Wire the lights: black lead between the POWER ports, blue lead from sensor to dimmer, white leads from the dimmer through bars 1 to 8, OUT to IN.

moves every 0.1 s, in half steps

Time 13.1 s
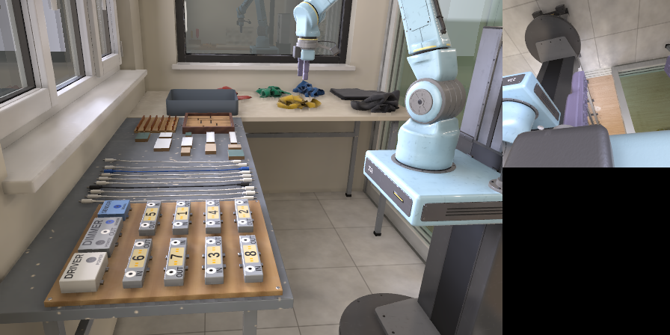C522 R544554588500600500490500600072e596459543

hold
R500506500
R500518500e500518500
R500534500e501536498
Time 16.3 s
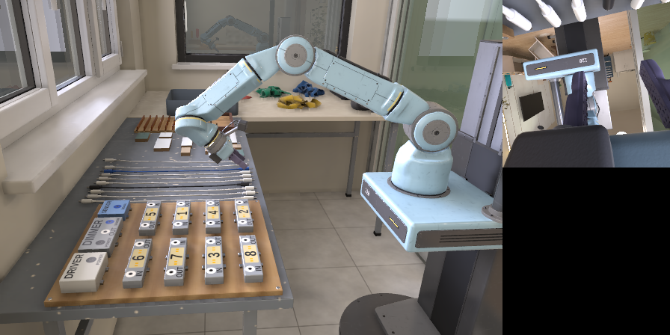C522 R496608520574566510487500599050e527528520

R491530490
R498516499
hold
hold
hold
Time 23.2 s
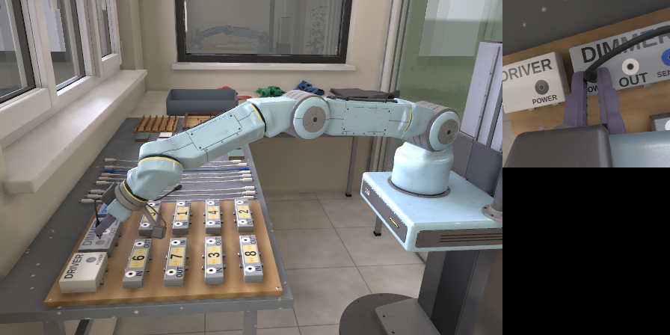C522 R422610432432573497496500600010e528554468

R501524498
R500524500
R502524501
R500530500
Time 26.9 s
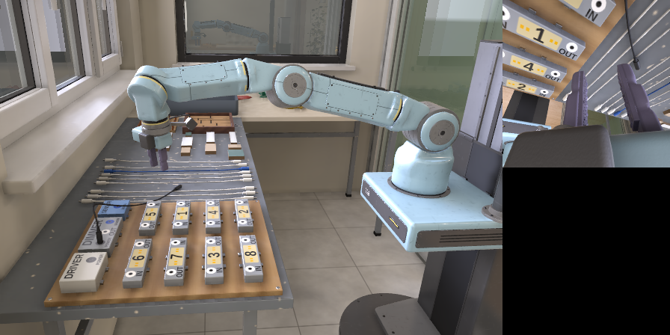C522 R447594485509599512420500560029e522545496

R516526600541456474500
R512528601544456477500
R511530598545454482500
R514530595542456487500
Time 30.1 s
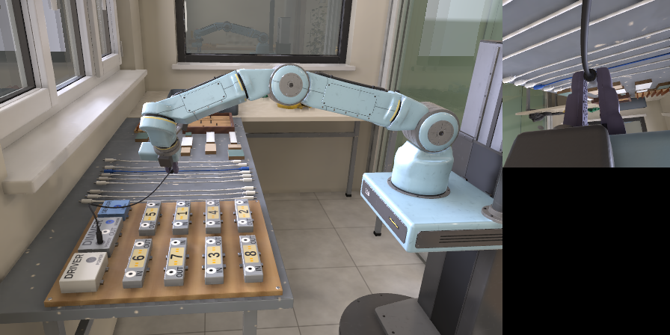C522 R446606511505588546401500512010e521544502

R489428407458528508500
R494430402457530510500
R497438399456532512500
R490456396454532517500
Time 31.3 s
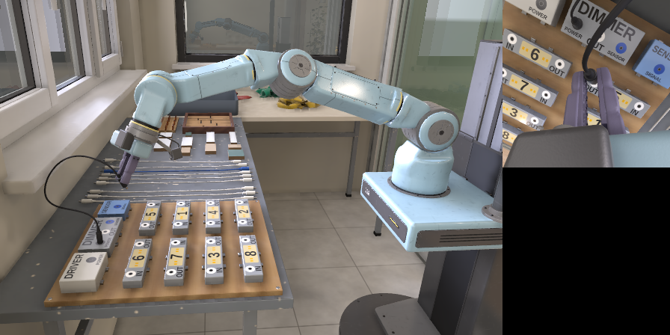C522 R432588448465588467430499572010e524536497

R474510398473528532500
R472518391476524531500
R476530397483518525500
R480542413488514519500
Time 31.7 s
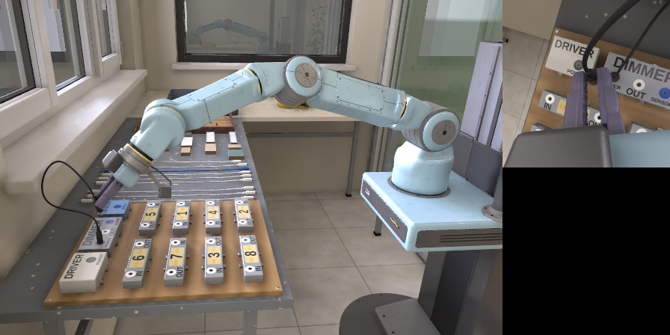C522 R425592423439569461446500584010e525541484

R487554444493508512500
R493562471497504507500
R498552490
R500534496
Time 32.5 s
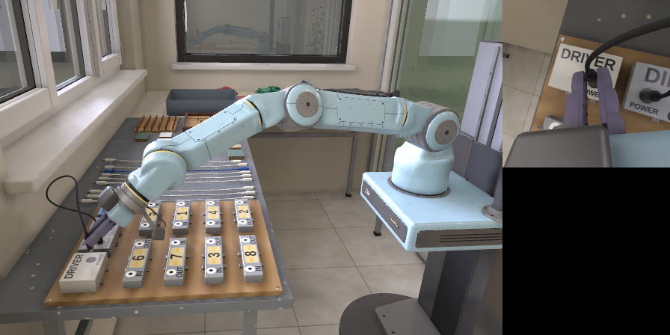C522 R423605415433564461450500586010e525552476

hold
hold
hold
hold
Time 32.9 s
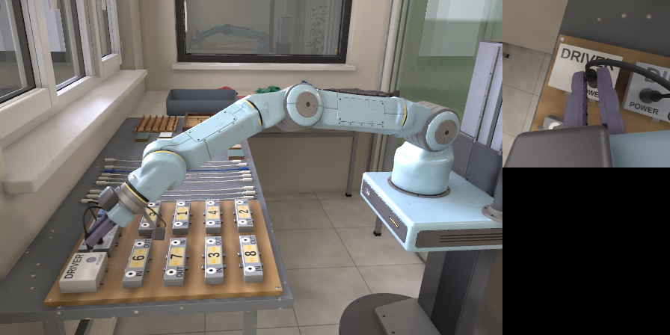C522 R423605415433564461450500586010e525552476

hold
hold
hold
hold
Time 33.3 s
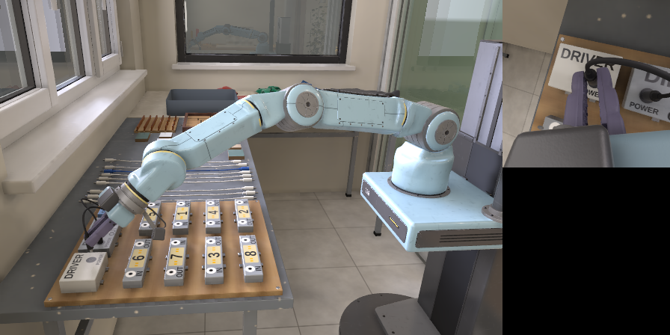C522 R423605415433564461450500586010e525552476

hold
hold
hold
hold
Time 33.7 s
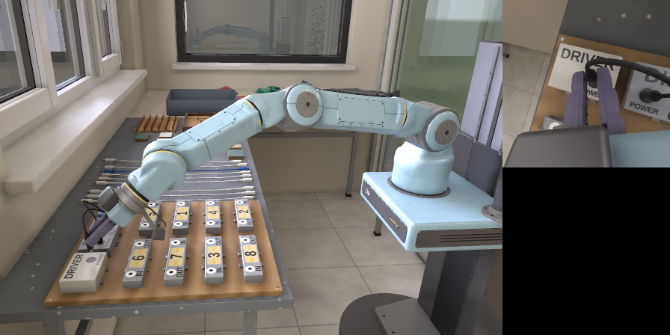C522 R423605415433564461450500586010e525552476

hold
R501506498496500505500
R501512498493500510500
R501518498494500508500
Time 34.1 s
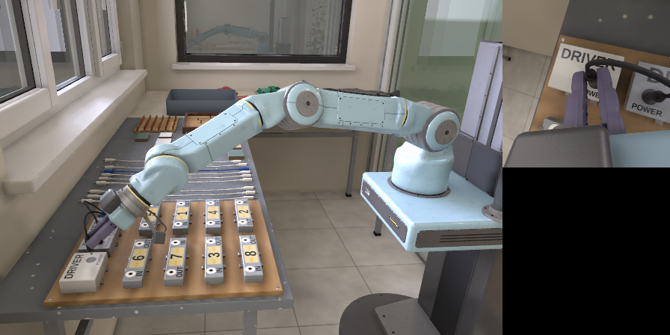C522 R423607415431560459450501586010e525551476

R501522498
R500524500499500502500
R500522500
R500526500
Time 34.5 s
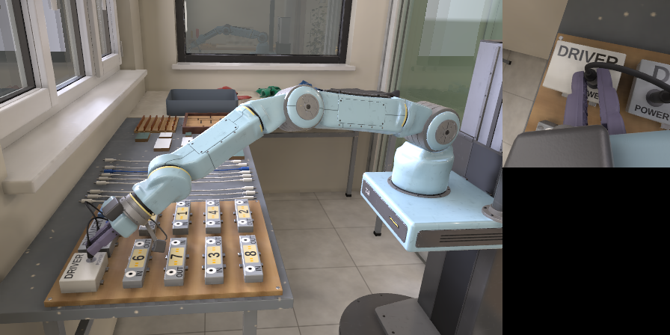C522 R424610415430558458450501586010e525553475

R500534500
R501538498
R501544498
R501540498
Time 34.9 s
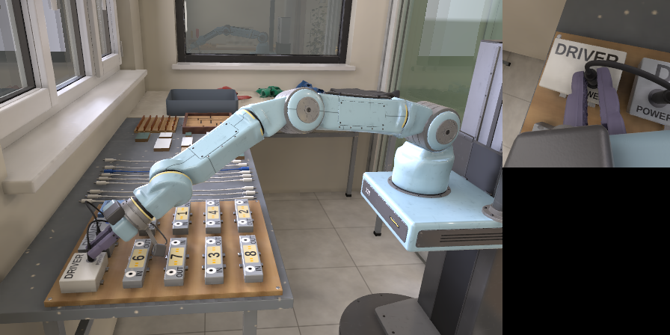C522 R423612415429556458450500586010e525554475

R501536498
R503522499
R503506499
R503502499
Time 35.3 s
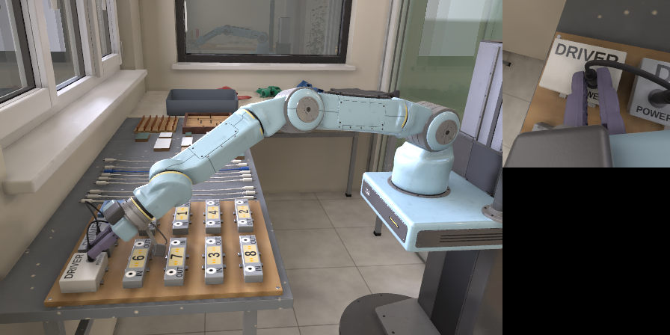C522 R423612415429557458450500586010e525553475

hold
hold
R503502499501500498511
hold
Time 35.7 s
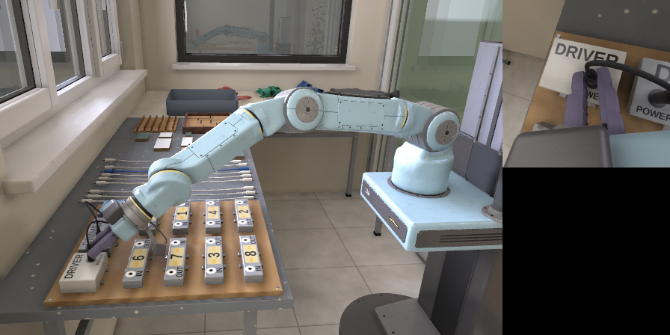C522 R423612415430558459450500586012e525554475

hold
hold
R500498500
R501498498
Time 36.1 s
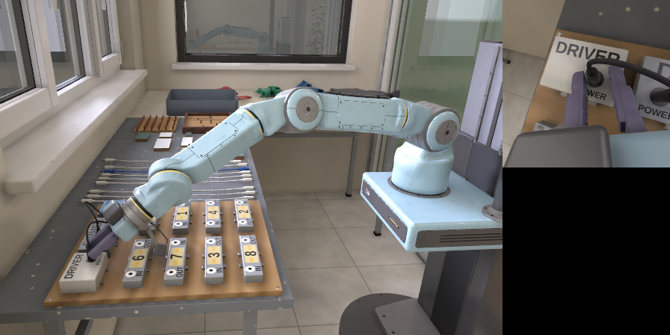C522 R424612414430558459450501586021e525554475

R505488498
R512472503
R518446510
R522424516501500498500
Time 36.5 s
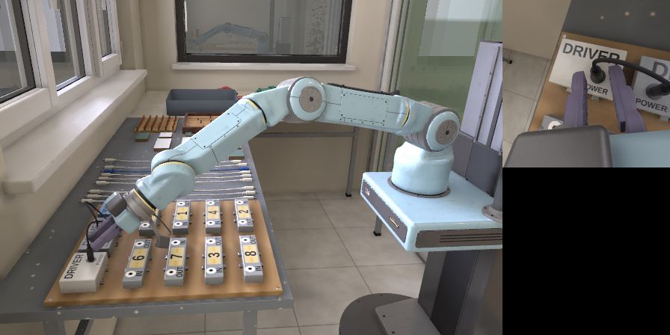C522 R426606415430558459450501586021e527545475

R527422533506502492500
R534438558510506482500
R541466582514508473500
R548488607518510467500e512436570
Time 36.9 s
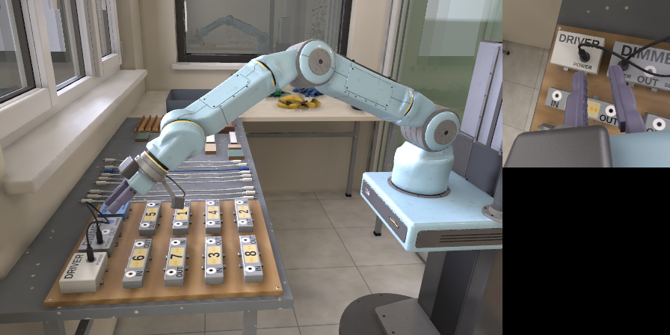C522 R433592427436568465453501588021e531527483

R556504619521510461500e510446574
R557508622520510458500e512456570
R558506620517508459500e512462564
R557506622517508459500
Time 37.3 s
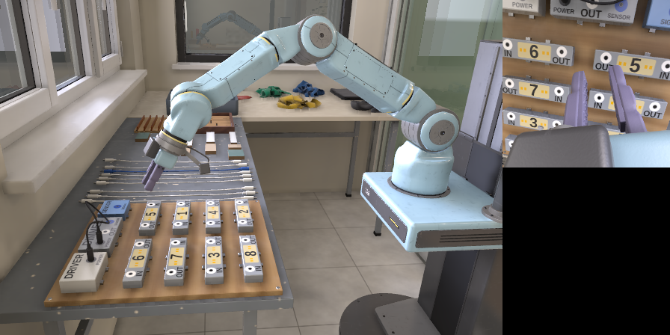C522 R445593453456588481460500592021e534516498

R561506623518510458500
R561506623516510457500
R560504621514510456500
R560504621514510456500
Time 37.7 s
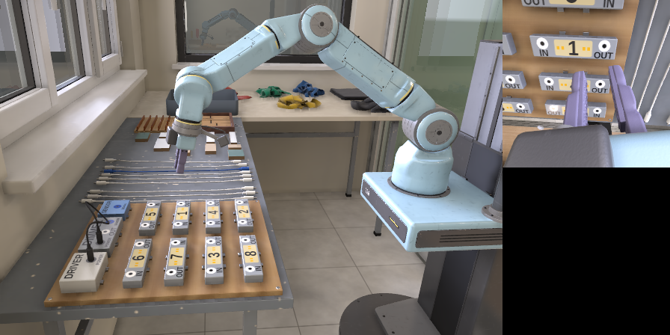C522 R458593480484599494467501595021e536511509

R560506621514510456500
R560508621514510456500
R560512621512510455500
R560520621512510457500
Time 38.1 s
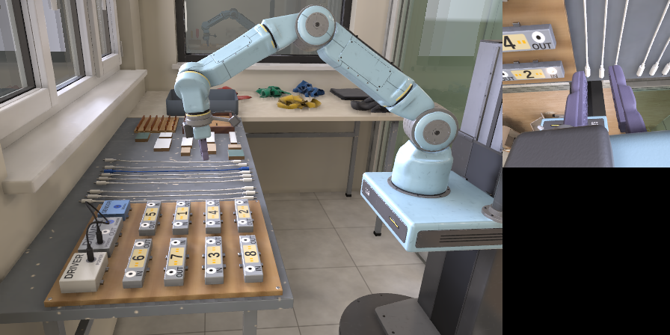C522 R470594502512599503474500597021e536512518

R559524618510510456500
R559524616510510456500e482538547
R557524617508510456500
R557522617508510456500
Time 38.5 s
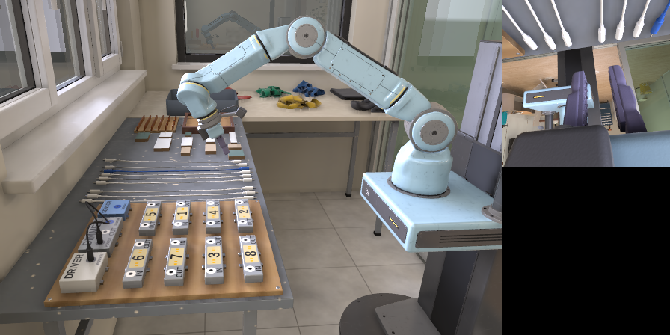C522 R484599531547588508483500599021e533519527

R556526608506508459500
R552530602506508461500
R540542580504506469500
R524558547503504482500
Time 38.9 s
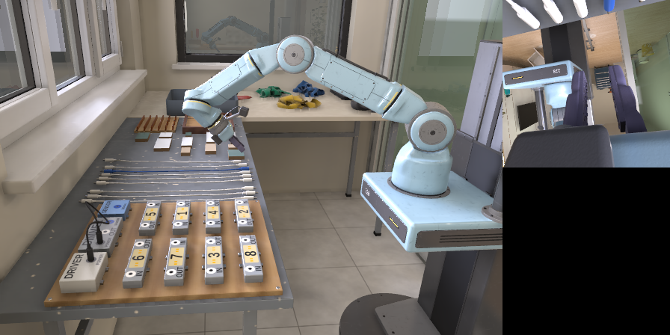C522 R495606553570572507489500599021e529530535

R510556522501502492500
R503544508
R501528503
R500512500
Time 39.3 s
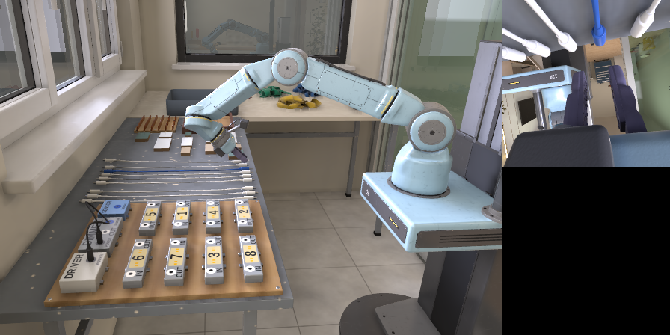C522 R496616556572569507490500600021e527537537

hold
hold
R499512502
R498522504
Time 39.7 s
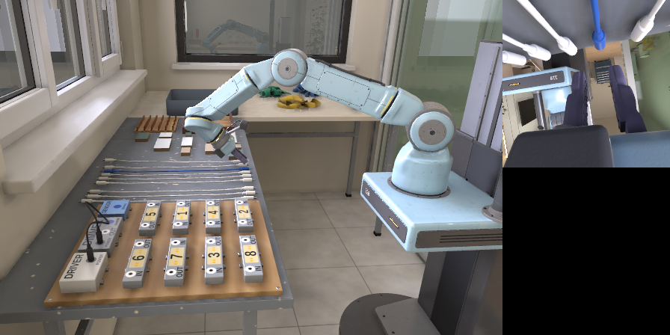C522 R496617556572569507490500600021e526538537

R498528506
R498528506
R500526506
R500518504499500502478
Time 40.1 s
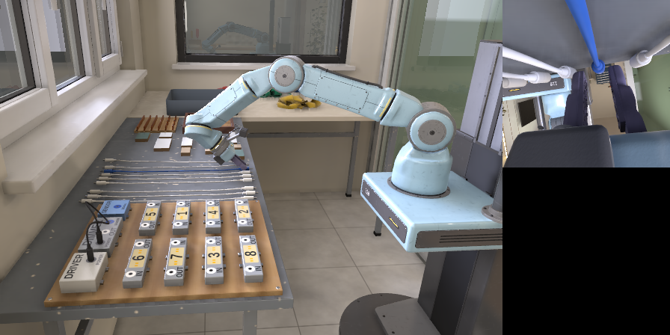C522 R496623557572569507490500600021e525543538

R500508504
R500502506
R500500506
R500500504
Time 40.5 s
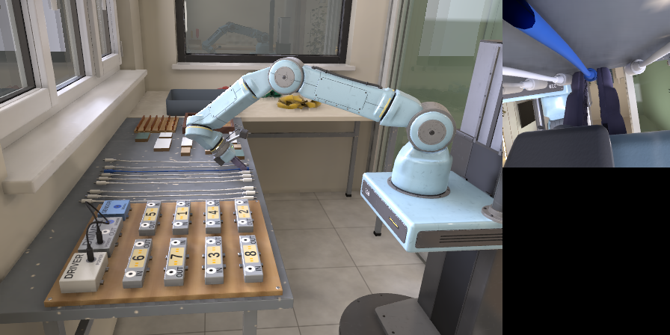C522 R496624558572569507490500600010e525544539

R499500502
hold
hold
R500500500
R500498500
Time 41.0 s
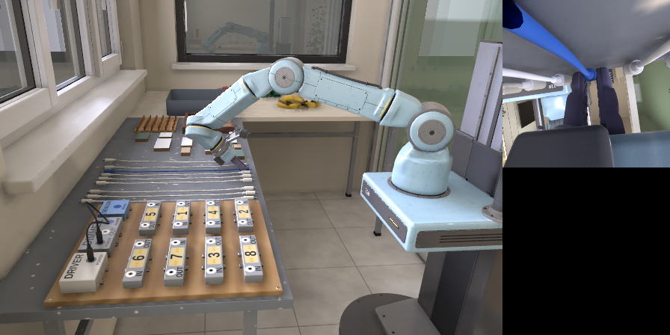C522 R496624559572569507490500600010e525544539

R504488500
R513474501
R531456504501500503500
R550444506500500504500
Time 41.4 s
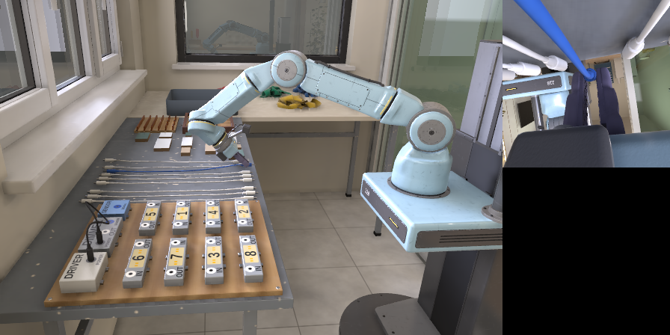C522 R499619559571570507490500600010e528537540

R573444507500500506500e554398521
R588450507499500508500
R601452508499500513500
R608452506499500513500
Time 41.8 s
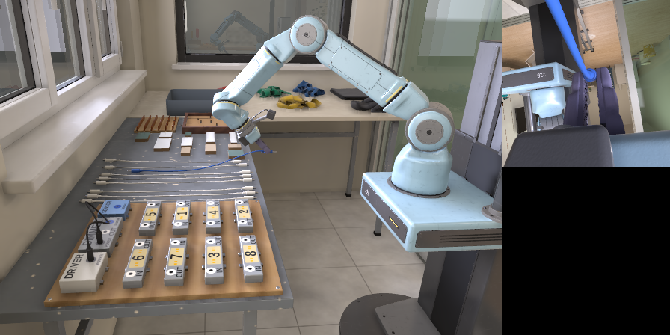C522 R518607561566575507490500599010e542513543

R611450510499500513500
R611452510498500514500
R608452506498500514500
R595454501498500514500
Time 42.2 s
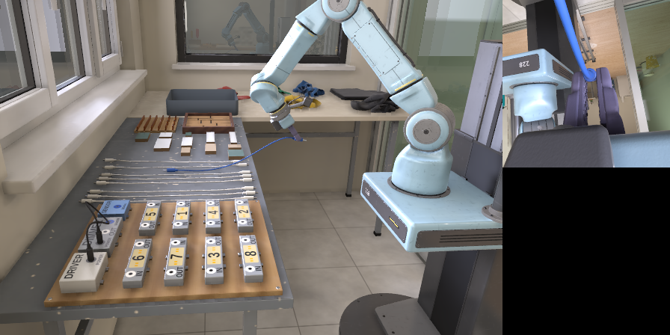C522 R542597563557582506490500600010e562493543

R555462482499502517500
R511470459497502523500
R463480434497504527500
R428488418498506532500
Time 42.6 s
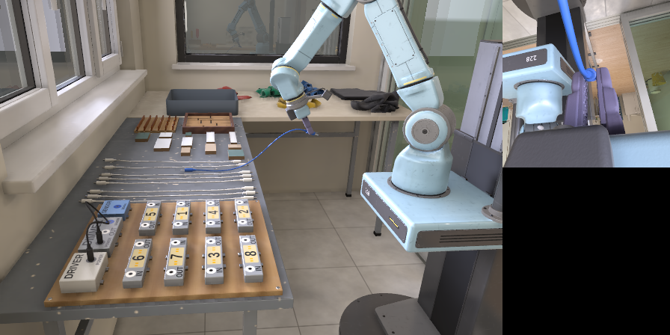C522 R546590554543590504492500600010e575483536

R411490408497508533500
R407490407499508534500
R409490407499506534500
R408492405499506534500e489500474
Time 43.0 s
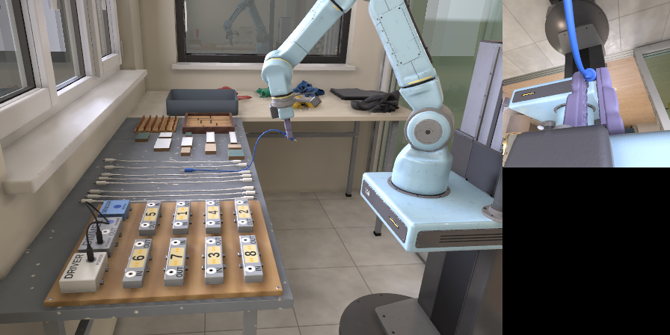C522 R527588534519598501497499600010e575481529

R410494405498506532500
R410498404498506530500
R410500404501506529500
R412500404501506529500
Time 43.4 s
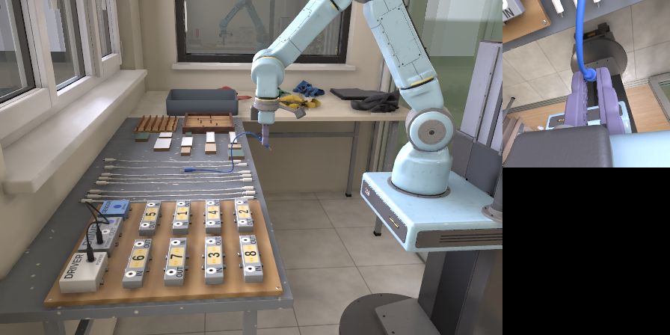C522 R508587513497600501502500600010e570482521

R410500404501506529500
R409500407501506529500
R402502418502506531500
R395504430502506531500
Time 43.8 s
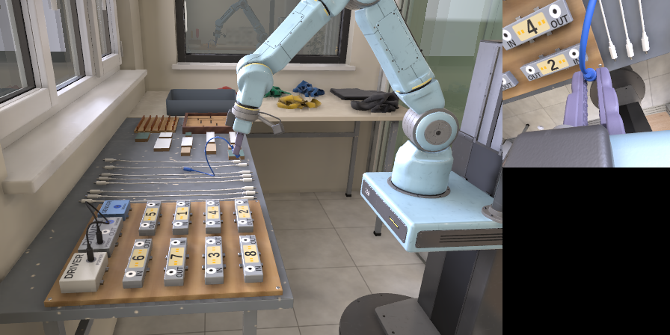C522 R488587493475597502506500600010e561487509

R388504442502506531500
R378506451504506532500
R376506459504506532500
R374506458506506533500
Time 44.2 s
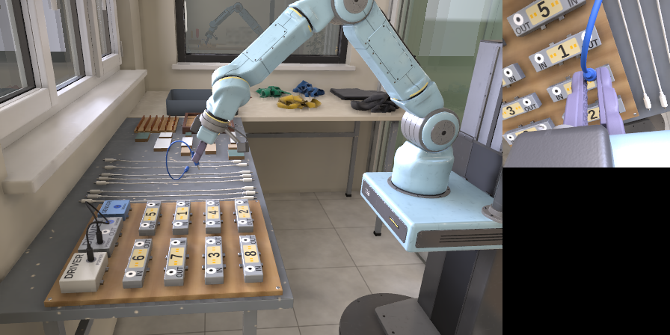C522 R462588481454589505511500599010e550497496

R381508452505506530500
R385510443504506528500
R394512438504506521500
R401516430506504518500e450598449
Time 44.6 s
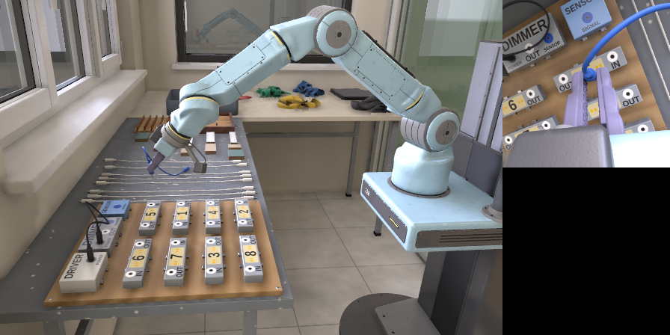C522 R438590469439578509515501599010e540513482

R412520435505502515500
R426526445503502512500
R441534455502502510500
R460552470501502507500
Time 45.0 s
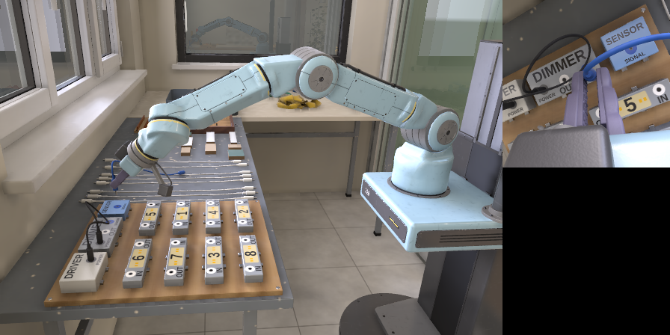C522 R422595456432572512517500599010e531535475

R478558486502502505500
R492548494
R498530499
R499514502
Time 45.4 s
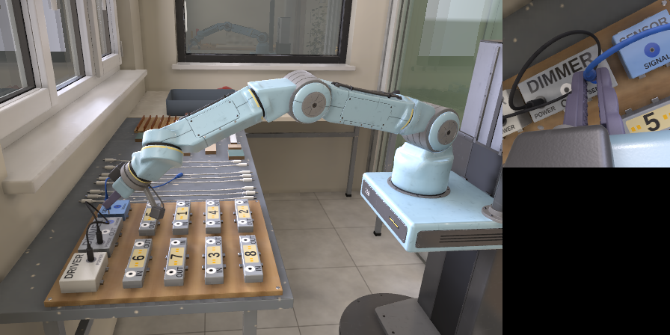C522 R419605454430571513518499598010e528545472

hold
R500500500
hold
hold
